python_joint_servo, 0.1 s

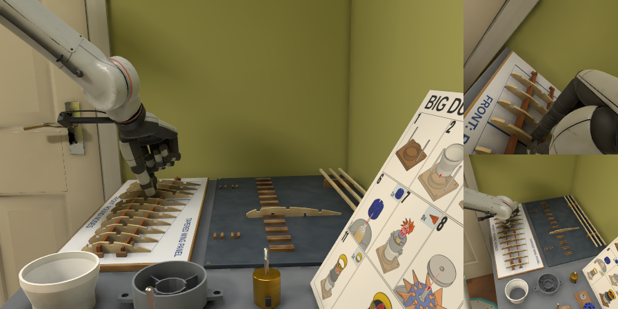R joints -22 6 126 57 37 -120, 492 306 34, 16 7 -98, 24 96 11, 0, tips 21 54 176, 23 75 179, 9 63 96, -14 59 86, -30 57 77. Torso joints 442. Base. Camera 535 -631 288, 15 97 -19, 99 -16 -3
arm.servo_j([-0.382, 0.100, 2.196, 0.998, 0.653, -2.087])
arm.gripper.move(0.000)
arm.move_thumb(0.021, 0.054, 0.176)
arm.move_index(0.023, 0.075, 0.179)
arm.move_middle(0.009, 0.063, 0.096)
arm.move_ring(-0.014, 0.059, 0.086)
arm.move_little(-0.030, 0.057, 0.077)
torso.move(0.442)
base.move(0.000, 0.000, 0.000)

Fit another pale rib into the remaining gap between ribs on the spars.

arm.servo_j([-0.381, 0.109, 2.200, 1.020, 0.648, -2.110])
arm.move_thumb(0.021, 0.058, 0.175)
arm.move_index(0.024, 0.071, 0.177)
arm.move_little(-0.030, 0.057, 0.076)
